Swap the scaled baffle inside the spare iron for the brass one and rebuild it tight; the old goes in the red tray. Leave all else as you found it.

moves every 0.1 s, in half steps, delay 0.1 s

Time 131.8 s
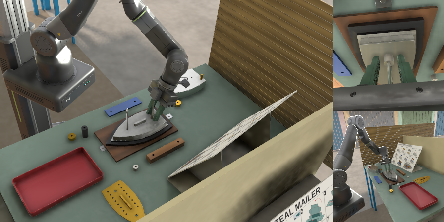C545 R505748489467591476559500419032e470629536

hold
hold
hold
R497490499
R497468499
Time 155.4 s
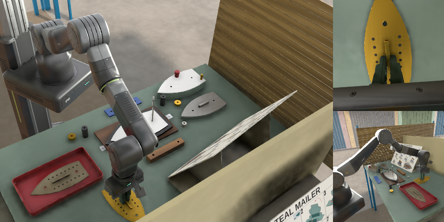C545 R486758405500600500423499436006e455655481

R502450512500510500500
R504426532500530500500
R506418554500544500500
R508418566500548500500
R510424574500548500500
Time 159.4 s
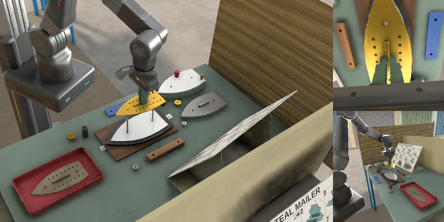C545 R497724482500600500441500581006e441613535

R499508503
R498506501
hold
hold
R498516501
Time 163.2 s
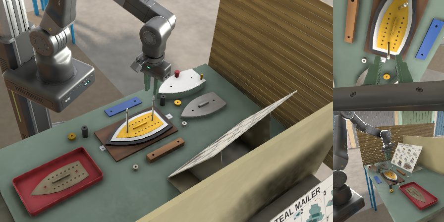C545 R507714488500600500409500541025e443613539

R564510534500424500500
R559516534500424500500
R558522532500424500500
R557526530502426499500
R556532531502426499500
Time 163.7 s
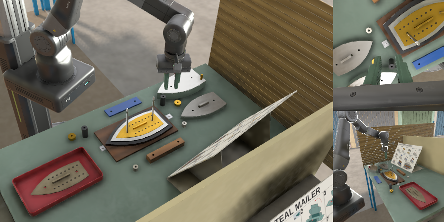C545 R524718497499600499404499471025e455618540

R553536531501424497500
R552538529499424498500
R551540527499424498500
R551540527500424500500
R550540530500424500500
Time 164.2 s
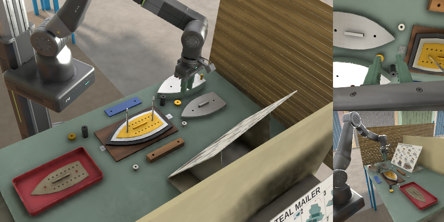C545 R539729505500600500446500416025e467626542

R549540528500426500500
R549542528502426499500
R545542524502424499500
R538542520499424498500
R529534516499424498500
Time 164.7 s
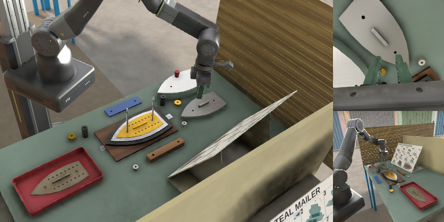C545 R552740513499600500514500401025e479636544

R516526509500424500500
R505516504502442499500
R498506501501472497500
hold
hold
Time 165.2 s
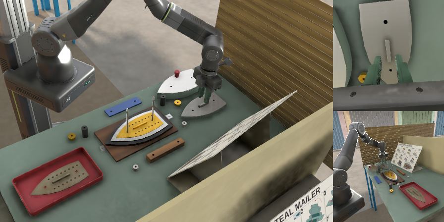C545 R555746514500600500558500419025e482638544

R500498500500500500500
hold
hold
R496516500
R497534499
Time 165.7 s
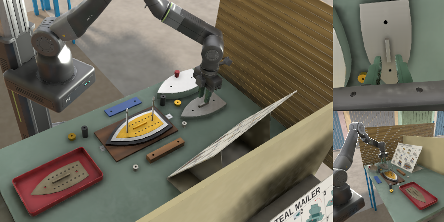C545 R556746515500600500558500419025e482639544

R497542499
R498536501
R498518501
hold
R497500499
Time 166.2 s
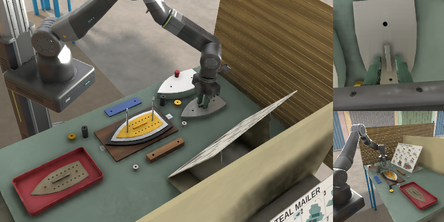C545 R556754515500600500558500419025e485642543

hold
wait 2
R497498499500500500476
hold
hold
R498498501
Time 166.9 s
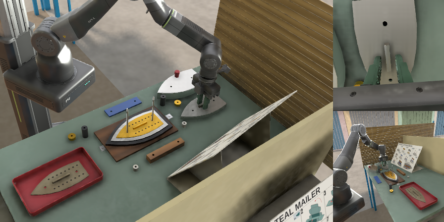C545 R555754514500600500558500419023e485642543

hold
hold
R497482499
R497456499
R491428496
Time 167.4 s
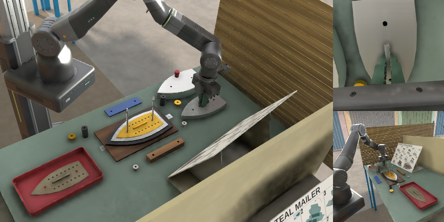C545 R555751514500600500558500419008e484640544

R478408489
R465402482
R454404477
R447408474
R444410471
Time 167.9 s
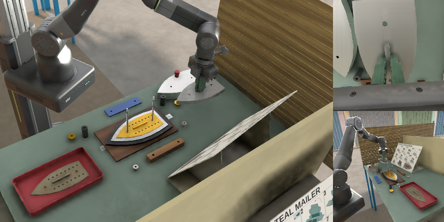C545 R546726510501600500558500419008e469627543

R436418466
R426430460
R417448456
R409466454
R405482451
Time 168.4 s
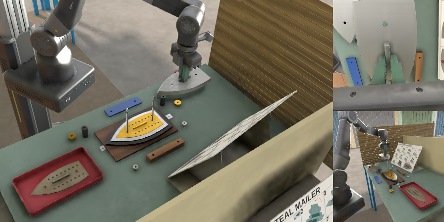C545 R526710498501600500558500419008e452616541

R405490451
R405496451
R403500450
R406510453
R415526457
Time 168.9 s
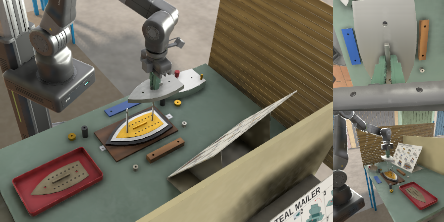C545 R501711485501600500558500419008e438611538

R440536469
R470538487
R493530499
R499518503
R501506502
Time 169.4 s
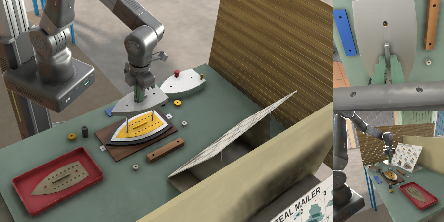C545 R493719480500600500558500419008e438611536

hold
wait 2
R498500501
R496504502
R496508502500498500500
R498508501
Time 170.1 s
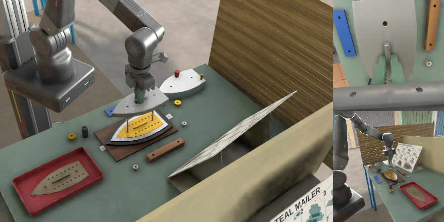C545 R493721480500600500559500419008e438612535

R498508501
R498510501
R499510503
R499508503
R496508502
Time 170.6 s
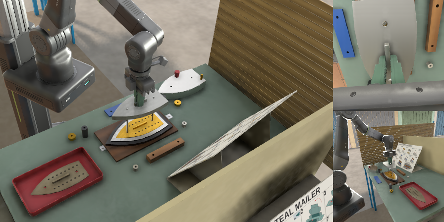C545 R493724480500600500559500419008e440612534

R496508502
R498506501
hold
R498498501
hold
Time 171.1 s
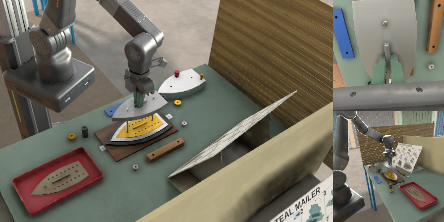C545 R493725480500600500559500419008e440613534

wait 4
R501498502
hold
hold
R498498501
hold
R498502501
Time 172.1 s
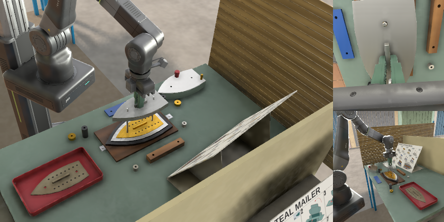C545 R493725480500600500559500419008e440613534

hold
R499502503
hold
R498498501
hold
R498502501
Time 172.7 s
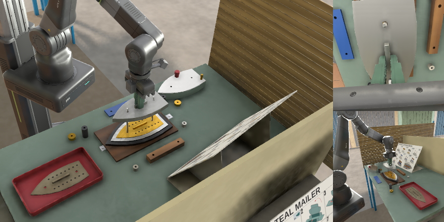C545 R493726480500600500559500419008e441613534

R498524501
R498548501
R498564501
R498568501
R499566503
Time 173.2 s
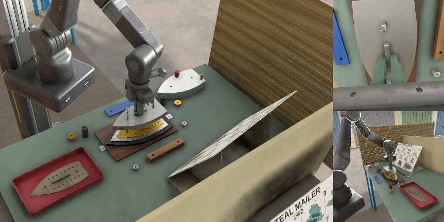C545 R493739480500600500559500419008e447617529

R499556503
R498538501
R496520502
hold
hold
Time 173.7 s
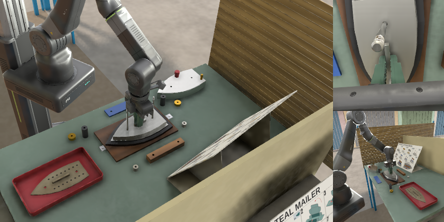C545 R493749480500600500559500419008e453620526

R498498501500500500525
R500500500
hold
hold
hold
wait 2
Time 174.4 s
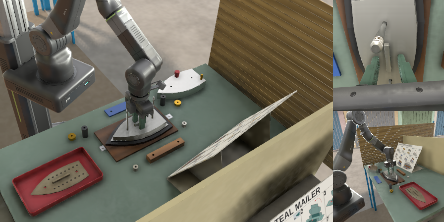C545 R493749480500600500559500419033e453621526

R496482502
R496458502
R499428503
R499406503
R498392501
R498390501
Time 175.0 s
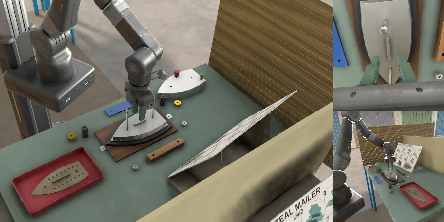C545 R493732480500600500559500419033e442614533

R499406478497500504500
R499432444492500511500
R498474417490500515500
R497516406490500515500
R495548407490500515500
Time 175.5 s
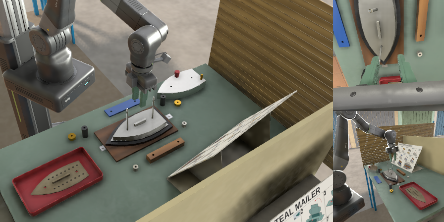C545 R493715467493600494559500419033e443615529

R496566416488500516500
R496576425488500516500
R497582431488500516500
R496584434488500516500
R496584438488500516500
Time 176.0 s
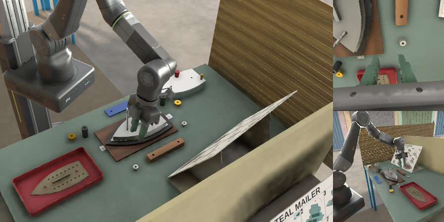C545 R493734446479597485559501419033e458629513

R495574453487498514500
R496556471487498514500
R497532486490500510500
R498514496
R498502501498500501500
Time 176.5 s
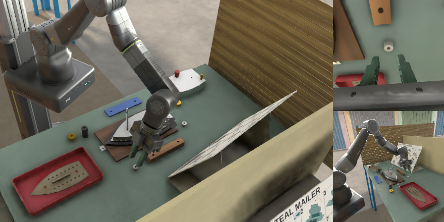C545 R492749436468592476559500419033e465639507

hold
hold
R499510503
R498528501
R498538501
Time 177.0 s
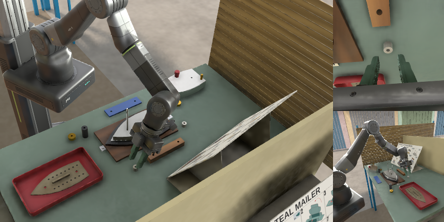C545 R492752436468591476559500419033e466640506

R498538501
R499526503
hold
hold
hold
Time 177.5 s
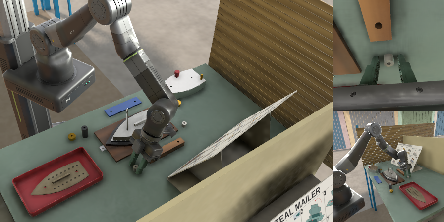C545 R492758436467591476559500419033e468643504

hold
R500498500500500500468
hold
R498500501
hold
hold
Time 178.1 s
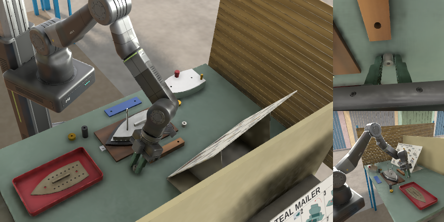C545 R492758436467591476559500419017e468644504

hold
R499494503
R499480503
R498462505
R495434516
R491414530
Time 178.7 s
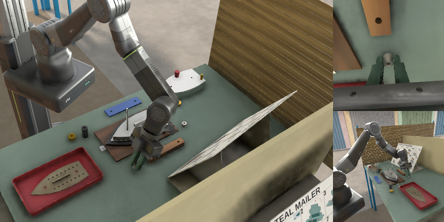C545 R492752437467591476559500419017e466639507

R489404542
R489406551
R488406554
R486408558
R483412561
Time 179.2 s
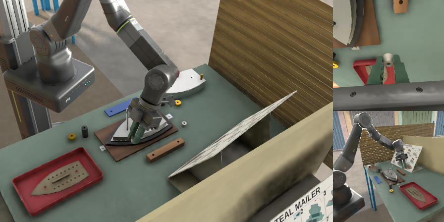C545 R489727449468591476559499419017e454623522

R482422569
R479448584
R478480589
R482518569
R489540542
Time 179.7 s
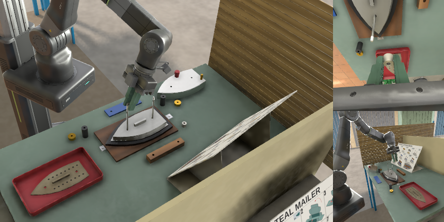C545 R484714469468591475559499419017e443613535

R494536519
R498516505
R498504501
R498500501
hold
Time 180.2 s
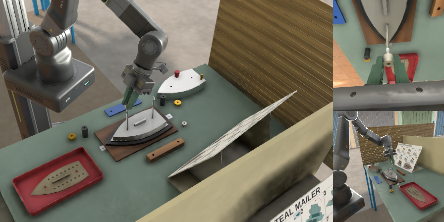C545 R483720473467591476559500419017e445614535

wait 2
R498502501
R498506501
R498510501
R498510501
R498510501
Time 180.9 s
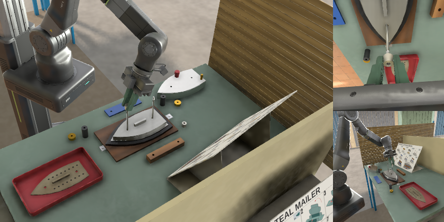C545 R483722473467591476559500419017e446615535

R498510501
R498510501
R499510503
R497512504
R496508502
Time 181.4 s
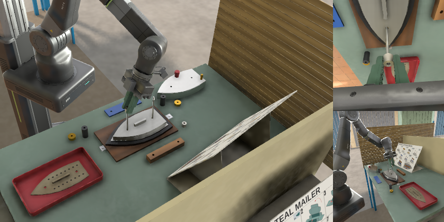C545 R483725473467591476559500419017e447615534

hold
hold
hold
R496506500
hold
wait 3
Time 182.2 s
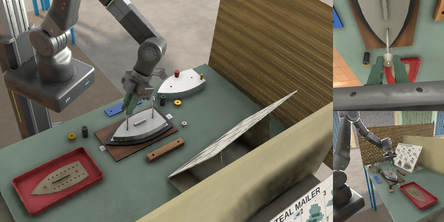C545 R483726473467591476559500419017e447616534

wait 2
R498520501
R499546503
R498564501
R500568500
R498564501
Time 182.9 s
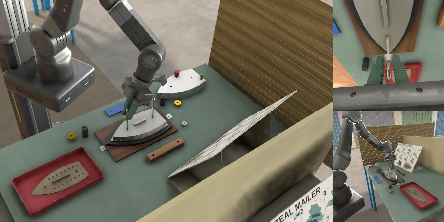C545 R483737473467591476559500419017e454620530

R499554503
R499538503
R498524501
R498510501
R498502501
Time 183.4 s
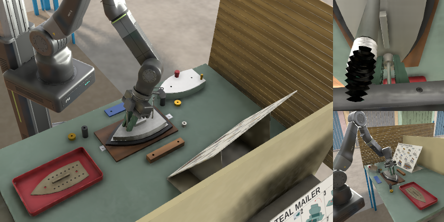C545 R483748473467591476559500419017e459624527

hold
hold
R498498501500500500515
hold
hold
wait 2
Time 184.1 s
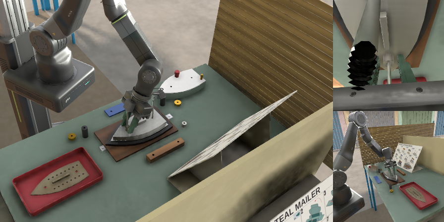C545 R483748473467591476559500419032e459624527

hold
R498486501
R498462501
R498432501
R498408501
R498396501
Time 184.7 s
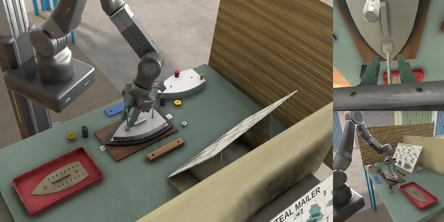C545 R483735473468591476559500419032e452618531

R500392500
R520406507
R556432520
R588460528
R601484532
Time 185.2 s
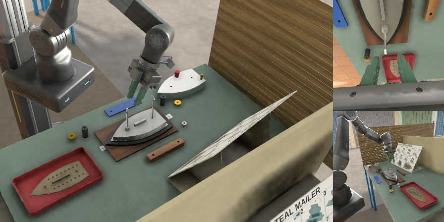C545 R494713476468591476559500419032e448615537

R604500533
R606508532
R601524532
R591546530
R578568526
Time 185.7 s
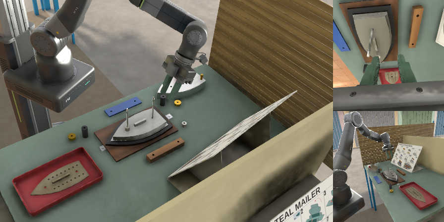C545 R521719485467591476559500419032e467626538

R562586519
R549596515
R538600511
R528590510
R517568507
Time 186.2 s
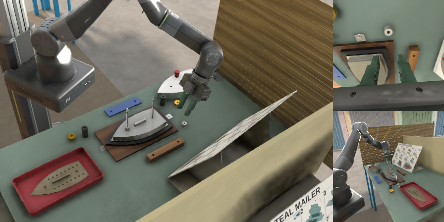C545 R535744489467591476559500419032e483642537

R508540502
R500516500
hold
hold
hold
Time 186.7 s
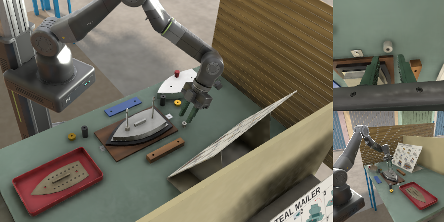C545 R536749489467591476559500419032e486645537

R498518501
R498534501
R498540501
R498534501
R497520499
hold
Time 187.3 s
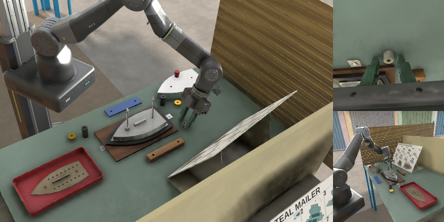C545 R536758490467591476559500419032e489649536

R498498501
hold
R498498501500500500468
R497498499
hold
hold
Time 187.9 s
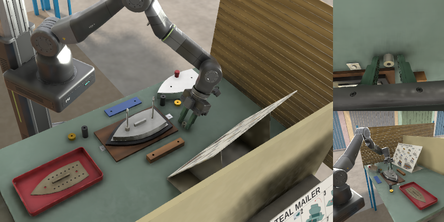C545 R536758490467591476559500419032e489649536

hold
hold
R498496501
R498484501
R497466499
R488438499
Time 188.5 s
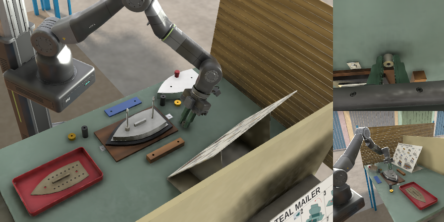C545 R536756490467591476559500419017e488647537

R478418501
R466406500
R461406499
R457408500
R455408501
